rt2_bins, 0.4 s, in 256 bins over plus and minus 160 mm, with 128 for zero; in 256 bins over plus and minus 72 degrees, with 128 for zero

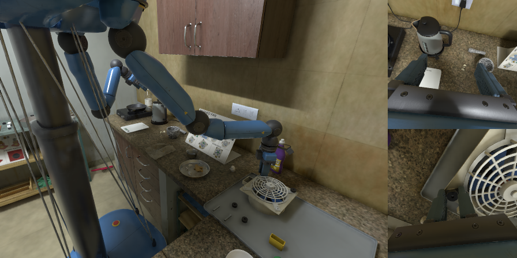R 470 -602 822, 0 0 -100, -81 -58 0, 25. L 513 338 1087, 70 -12 -71, -16 -99 0, 94. Base. Camera -283 -775 1326, 73 57 -39, 63 -78 3

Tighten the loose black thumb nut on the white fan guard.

0 128 128 128 128 128 128 210 128 128 128 128 128 128 0 128 128 128
